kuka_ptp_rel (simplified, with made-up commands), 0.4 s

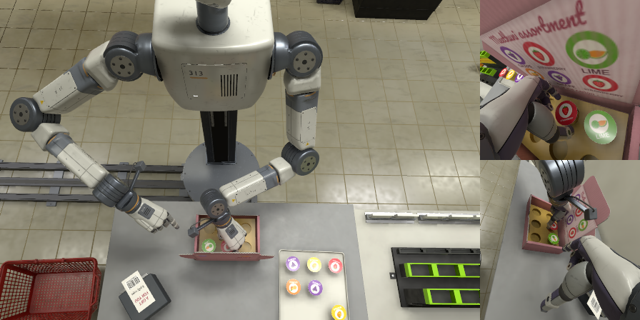R joints 22 62 -45 122 67 -51 -15, 410 -193 963, 0 0 -100, 50 87 0, 72, tips 15 -12 123, 15 106 124, 6 44 75, -10 40 66, -21 39 60. L joints 29 10 -66 90 -7 -98 106, 491 24 854, 8 -9 -99, -74 -68 0, 37, tips 15 -11 124, 15 -82 125, 6 -43 74, -10 -41 64, -21 -39 59. Torso joints 835. Base. Camera 635 17 1987, -38 5 -92, 4 100 4

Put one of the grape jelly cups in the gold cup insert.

R: PTP_REL {A1 -0.06, A2 0.00, A3 -0.02, A4 -0.29, A5 0.22, A6 0.19, A7 -0.34}
R: GRIP(71.5)
L: PTP_REL {A1 -0.17, A2 18.49, A3 2.18, A4 18.30, A5 8.18, A6 5.16, A7 -11.72}
L: SET_ring({ring_x 0.0, ring_y -0.1, ring_z 1.4})
